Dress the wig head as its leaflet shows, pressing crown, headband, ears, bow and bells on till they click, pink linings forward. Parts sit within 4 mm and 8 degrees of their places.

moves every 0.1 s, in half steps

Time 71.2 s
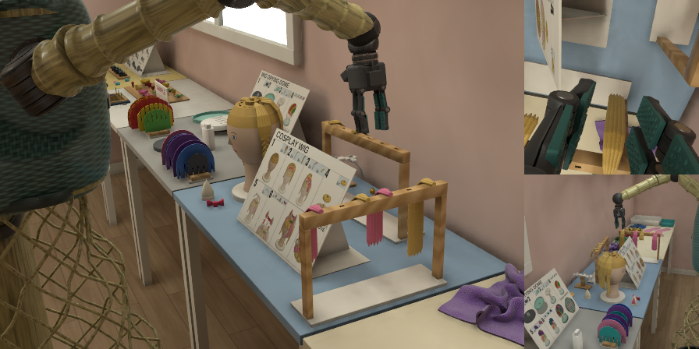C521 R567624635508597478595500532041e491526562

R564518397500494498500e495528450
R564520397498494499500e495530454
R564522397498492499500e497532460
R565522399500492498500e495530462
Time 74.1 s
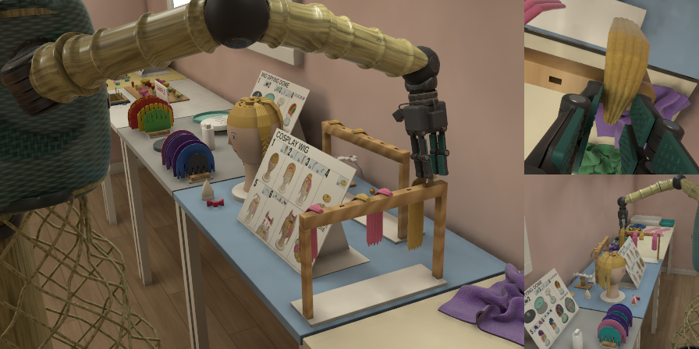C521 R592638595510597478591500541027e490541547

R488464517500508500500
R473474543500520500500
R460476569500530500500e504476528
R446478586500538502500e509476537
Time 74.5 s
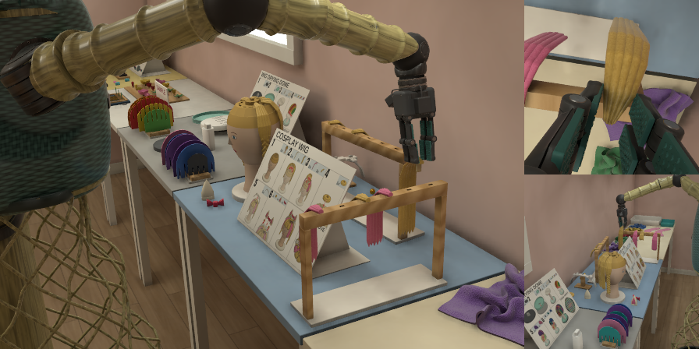C521 R585631606507597477597499524027e490536550

R437480599500546502500e508472545
R434482604500548502500e510472553
R434484606500548502500e511474557
R434484606500550502500e509474557
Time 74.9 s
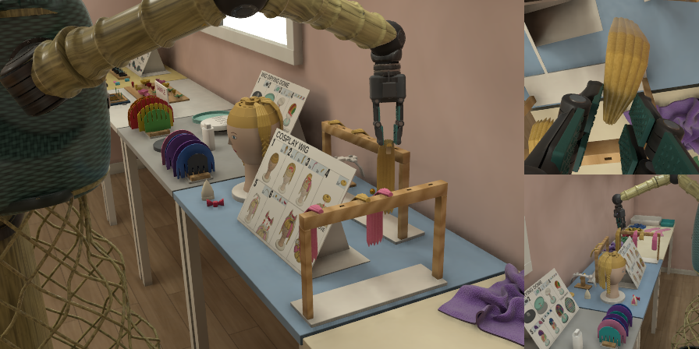C521 R571627627499597476599499489027e492530560

R435484608500550502500e510476559
R435484608500552502500e508478560
R436486605502556501500e505480558
R436486603502558501500e505482556
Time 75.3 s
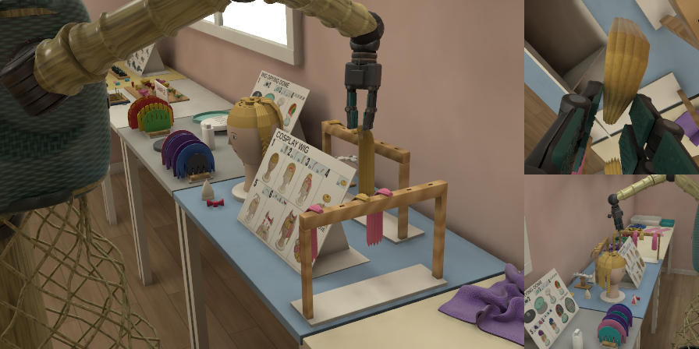C521 R558624650490597479587498450027e494524573

R439486600502558501500e502482555
R439488600502558501500e500480555
R436488603502558501500e499478558
R434488606502558500500e497476558
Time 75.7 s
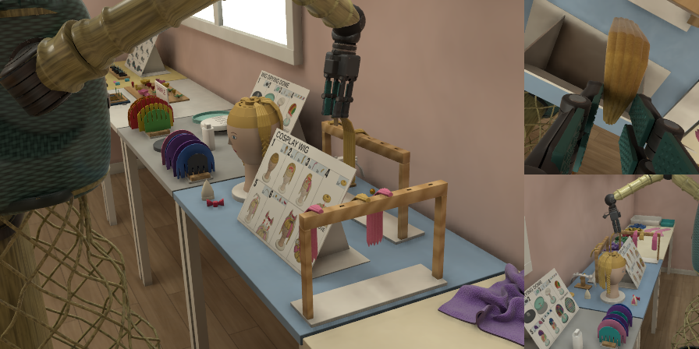C521 R544621672483597486558499419027e494520586

R434488606502558500500e493476559
R434488606502558501500e491476560
R436488605502558501500e489476560
R436490603502560500500e486472563
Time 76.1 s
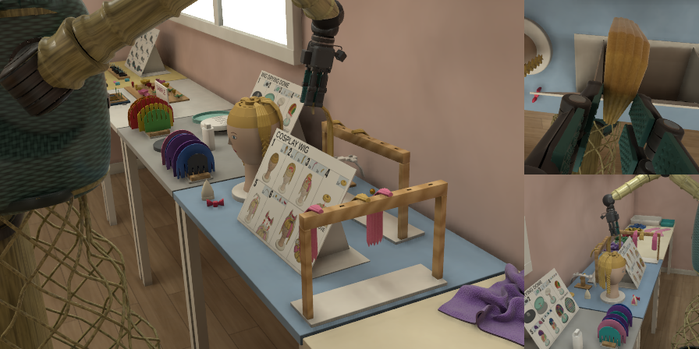C521 R531619695479598495518498402027e492514599

R434492604502560500500e482472566
R434492606502558500500e479472569
R434494606502554500500e476472573
R434496604500554502500e471470577
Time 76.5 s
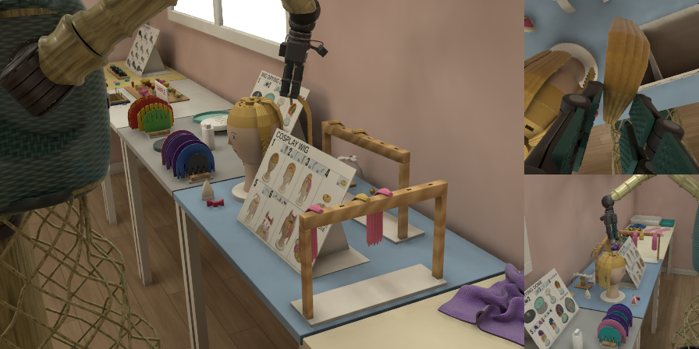C521 R516618717480598503476498403027e487508615

R433498602500552502500e467470579
R436500597502548500500e466474576
R442504587502542500500e465478572
R455510564502530500500e473488553
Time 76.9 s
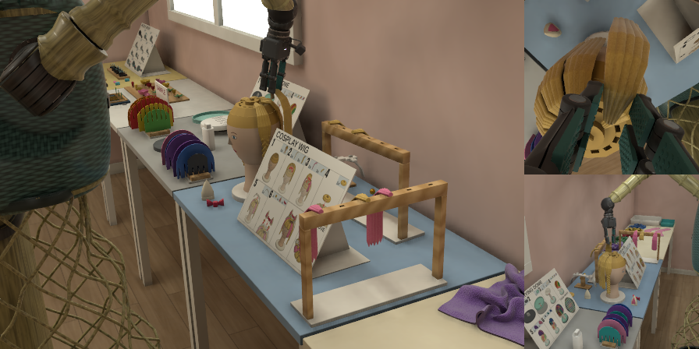C521 R503619737482598510445498416027e480502632

R466514541502516500500e486496536
R477518524502506500500
R483518516
R488514509
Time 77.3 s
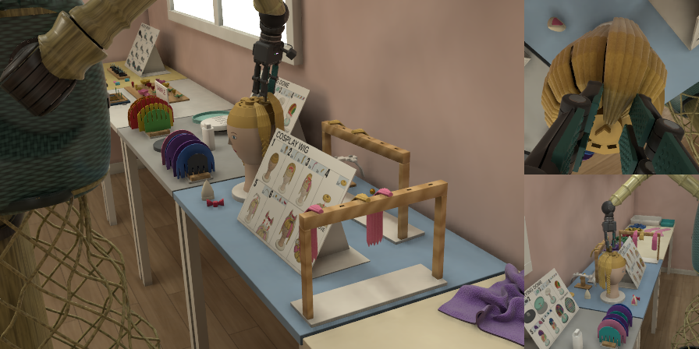C521 R498623742483598511442499419027e477502638

hold
hold
hold
hold
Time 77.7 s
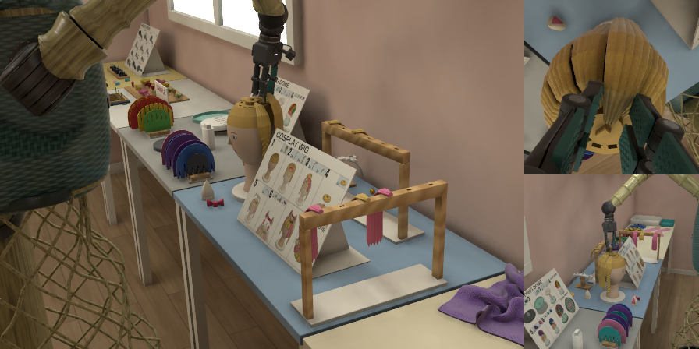C521 R498623742483598511442499419027e477502639

hold
R498500500
R494502501500502500500
R491504504
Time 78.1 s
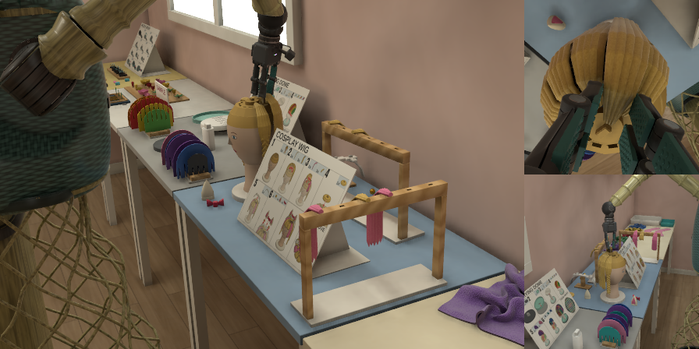C521 R498623742483598512441499419027e477502639

R493506504
R496508501
R498510500
R498512500
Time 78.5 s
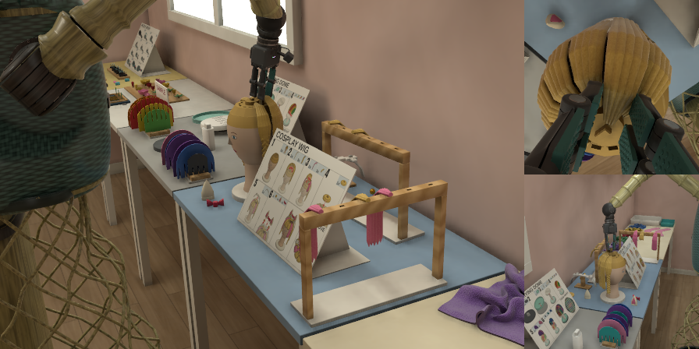C521 R497625743483598512441499419027e477502640

R500512500
R500510500
R500510500
R500510500500500500510
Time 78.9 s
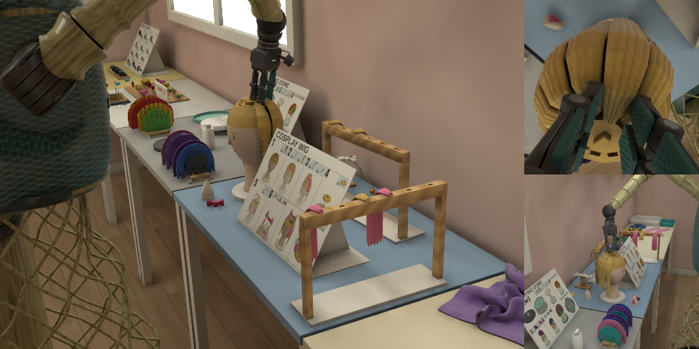C521 R497628743483598512441499419027e478503641

R500506500500500500507
hold
hold
hold
hold
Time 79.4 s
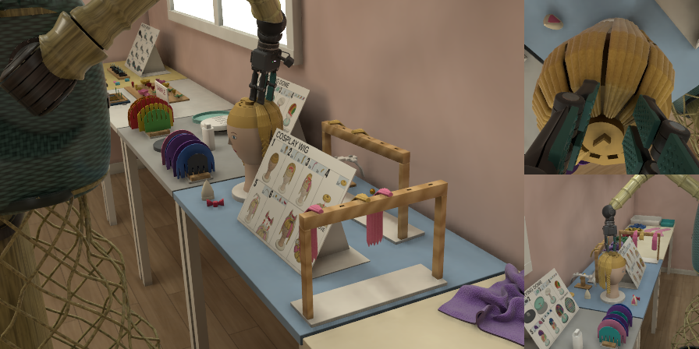C521 R497628743483598512441499419034e478504641

R500486500
R501472496500500500506e496488484
R507474476500502500500e500486471
R515486449e503484458
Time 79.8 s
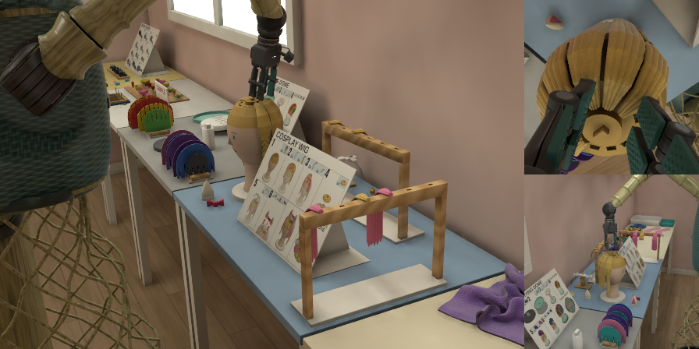C521 R497624741483598512440499420040e477501638

R529494419500504498500e504478439
R534498400497506497500e505476425
R536500389497508497500e504478419
R537502385498508499500e500480418
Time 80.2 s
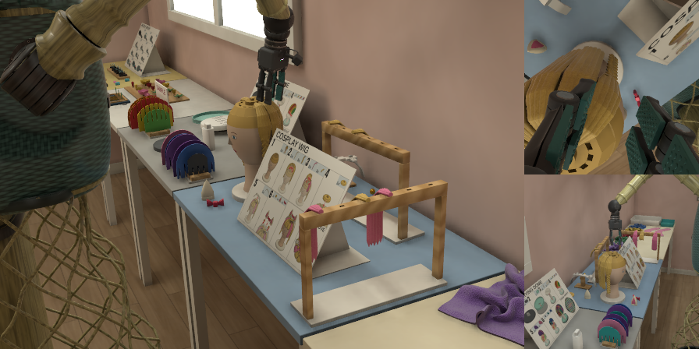C521 R504623720485598511437500422040e478497623

R539504384498506499500e498482418
R538504382495506497500e496484419
R539504384495506497500e494486421
R538506382495506497500e491486424
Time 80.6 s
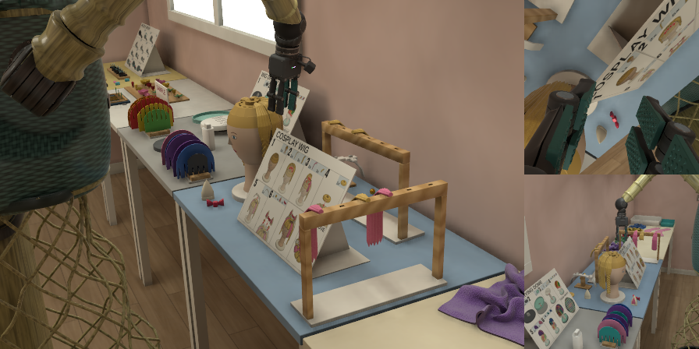C521 R511624698487599511434500425040e477493604

R537506385495506495500e488486431
R537504395494506493500e485486442
R530504415490506490500e480478474
R524502433485508489500
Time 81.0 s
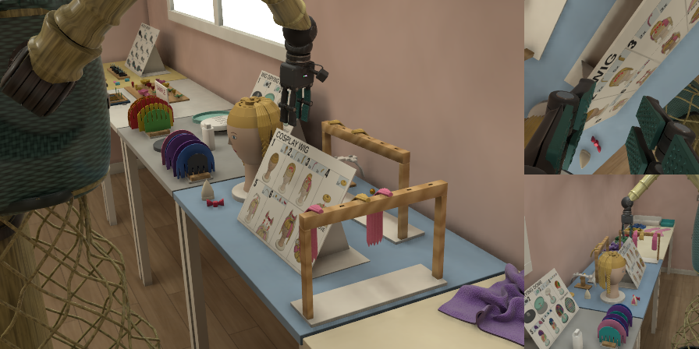C521 R520626672493599507430500429040e474490592

R523502431485514489500
R528504418487518489500e472472502
R533504404487520489500e476476493
R536506399487520489500e477480499
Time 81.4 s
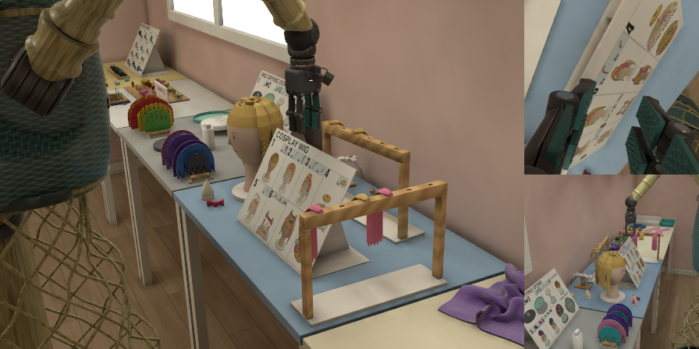C521 R526626654501600498421500438040e469484591

R530506417485516489500e478478521
R524502435483514488500e479478542
R525502433483512490500e485484526
R530504417488508493500
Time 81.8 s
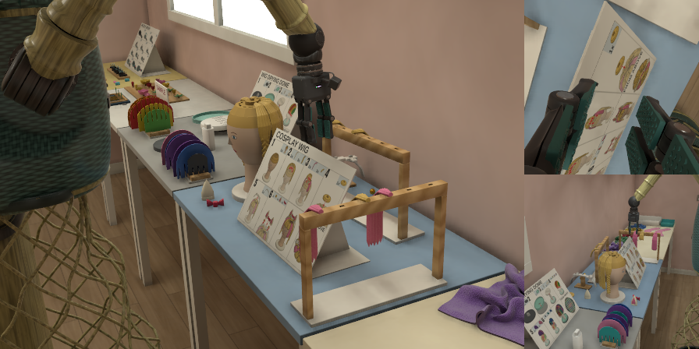C521 R531627639507599489416500446040e465481595

R537506395493506496500
R541508384495508497500e504508454
R539508384495508497500e506512445
R540508388493508497500e506514447
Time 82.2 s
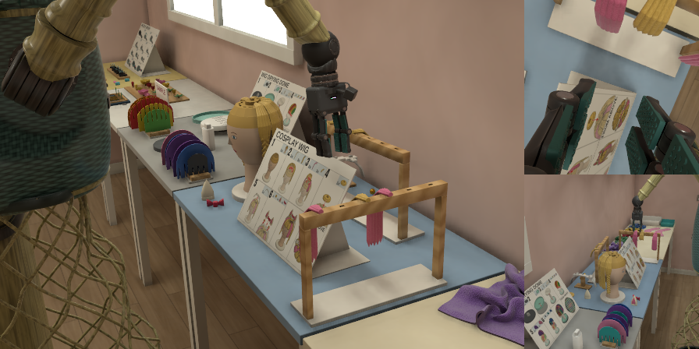C521 R540629612509598483412500452040e465482585

R540508388493508497500e507516449
R539510386495506497500e507518449
R538510391495506497500e506520454
R533512402496506499500e507520459
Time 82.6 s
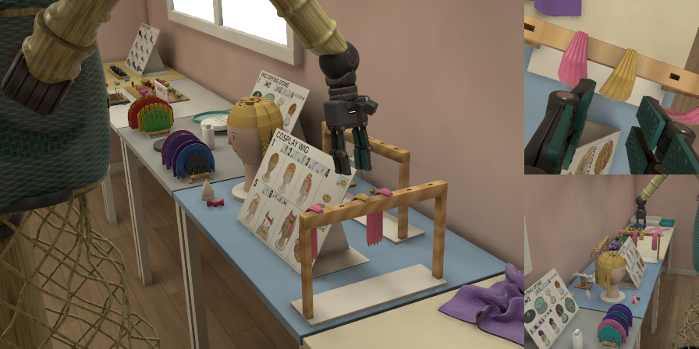C521 R548631588510597480410500457040e467486573

R525512431498506499500e508518472
R515512460e509512486
R506508482e505506497
R503500495498500499500e501500504
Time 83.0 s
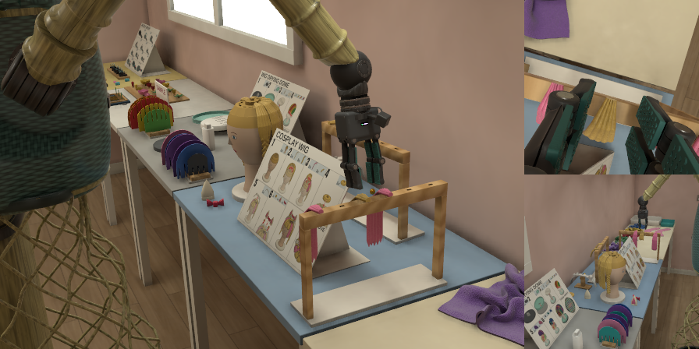C521 R552634577509597479409500459040e468489567

hold
hold
hold
R499500504
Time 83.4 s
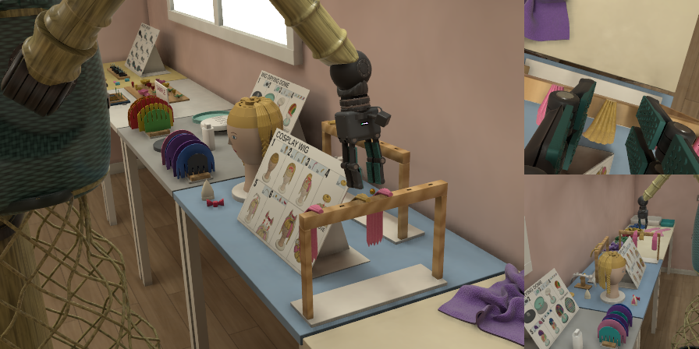C521 R552634577510597478409500459040e468489568

R500508502
R500522500
R500530498
R500532500
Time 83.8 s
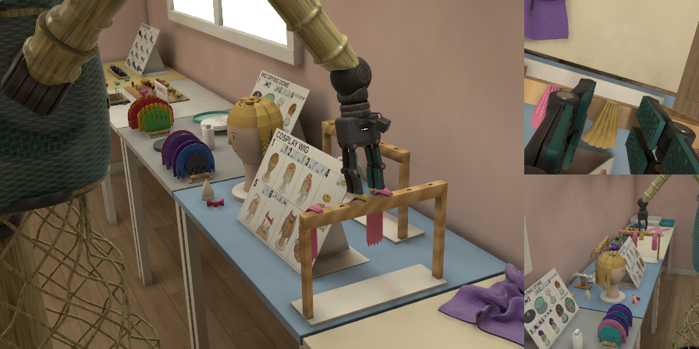C521 R552638577510597478409500459040e470491569

R500524500
R500514500500498500500
hold
hold
